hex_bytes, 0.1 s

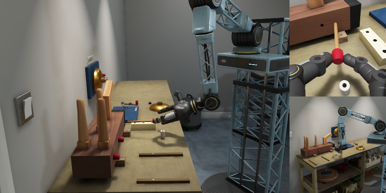R 57 446 1233, -89 41 20, 29 18 94, 17, tips 0 -21 175, 30 100 174, 0 19 177, -30 95 176. Camera 1411, -1 25 97, 100 2 0

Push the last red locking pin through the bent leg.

7AF7E281C867840730FCD800800800800800800800800800800800800
